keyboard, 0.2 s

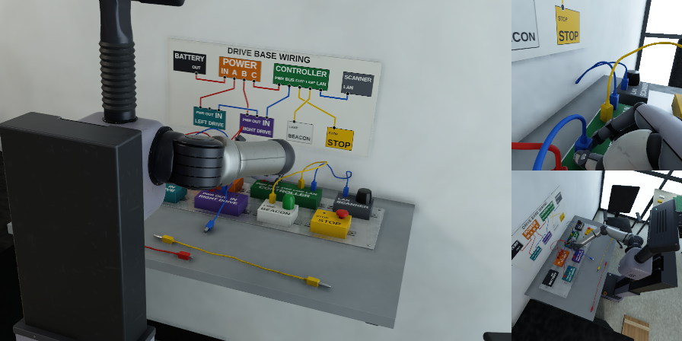R 96 678 1575, 27 68 68, 95 -7 -30, 0, tips 18 32 104, 14 52 106, 6 38 53, -9 37 47. Base. Camera 735, 2 38 92, 100 -5 0

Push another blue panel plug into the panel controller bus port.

> d1 r2 w1 x1
